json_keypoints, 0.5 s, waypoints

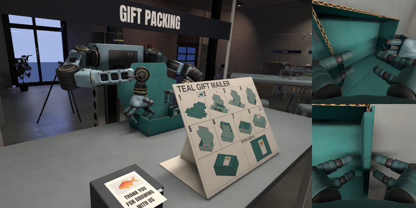R 488 -138 34, 0 -6 -100, -2 -100 6, 37, tips 19 -27 112, 19 26 111, -19 26 111, -19 -26 111. L 496 39 82, -5 -70 -71, 2 -71 70, 38, tips 19 27 112, 19 -27 111, -19 -28 112, -19 27 111. Base. Camera 1175 -595 349, -75 61 -26, 62 78 3
{"right": {"points": [488.3, -130.5, 154.0, 488.6, -109.5, 32.5, 487.6, -166.2, 36.0], "thumb": [18.6, -26.9, 111.6], "index": [18.6, 26.2, 111.2], "middle": [-18.6, 26.4, 111.0], "ring": [-18.6, -26.3, 111.0]}, "left": {"points": [502.6, 122.9, 167.1, 496.7, 18.0, 102.3, 495.4, 59.3, 61.6], "thumb": [18.6, 27.4, 111.6], "index": [18.6, -26.8, 111.1], "middle": [-18.6, -27.7, 111.9], "ring": [-18.6, 27.0, 111.5]}, "base": [0.0, 0.0, 0.000]}

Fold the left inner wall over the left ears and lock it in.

{"right": {"points": [489.9, -97.6, 213.2, 490.2, -60.4, 95.4, 489.2, -118.4, 91.5], "thumb": [18.6, -27.4, 111.8], "index": [18.6, 27.2, 111.5], "middle": [-18.6, 27.3, 111.4], "ring": [-18.6, -27.0, 111.1]}, "left": {"points": [502.8, 123.5, 164.5, 496.7, 18.0, 100.6, 495.4, 59.6, 59.1], "thumb": [18.6, 26.9, 111.4], "index": [18.6, -31.4, 112.1], "middle": [-18.6, -32.3, 112.6], "ring": [-18.6, 27.2, 111.5]}, "base": [0.1, -0.1, 0.000]}
